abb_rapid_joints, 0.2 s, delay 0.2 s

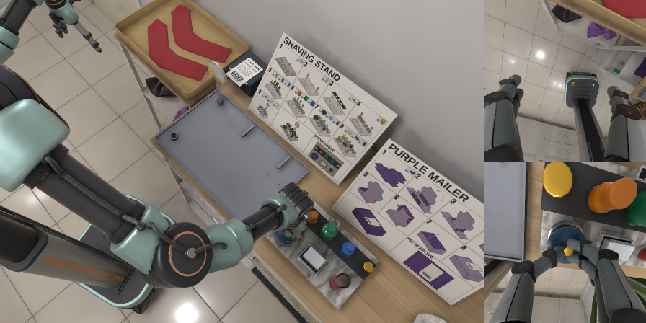R joints -18 54 65 61 -57 71, 273 -642 83, 1 -6 -100, -5 -100 6, 2, tips 0 -9 144, 12 11 146, -12 9 146. L joints 14 -1 92 -1 -106 90, 491 230 200, 0 0 -100, 0 -100 0, 126, tips 0 75 145, 12 -74 147, -12 -74 147. Torso joints 930. Base. Camera 21 -637 1032, 36 20 -91, 47 -88 0
T_ROB_R: MoveAbsJ [-18.5,54.4,65.3,61.1,-57.1,71.1], vmax, fine, tool0;
T_ROB_R: g_MoveTo 1.6;
T_ROB_R: Set_thumb [0.0,-8.8,144.2];
T_ROB_R: Set_index [11.5,10.5,146.1];
T_ROB_R: Set_middle [-11.5,9.4,145.7];
T_ROB_L: MoveAbsJ [14.2,-1.0,92.0,-0.9,-106.3,90.0], vmax, fine, tool0;
T_ROB_L: g_MoveTo 126.1;
T_ROB_L: Set_thumb [0.0,75.1,145.5];
T_ROB_L: Set_index [11.5,-74.1,146.5];
T_ROB_L: Set_middle [-11.5,-74.1,146.5];
Set_torso [929.7];
Set_base [0.0,0.0,0.0];

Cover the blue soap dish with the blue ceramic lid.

T_ROB_R: MoveAbsJ [-16.2,52.2,62.6,58.9,-56.9,69.6], vmax, fine, tool0;
T_ROB_R: g_MoveTo 0.0;
T_ROB_R: Set_thumb [0.0,13.3,131.2];
T_ROB_R: Set_index [11.5,-8.1,136.8];
T_ROB_R: Set_middle [-11.5,-7.4,137.8];
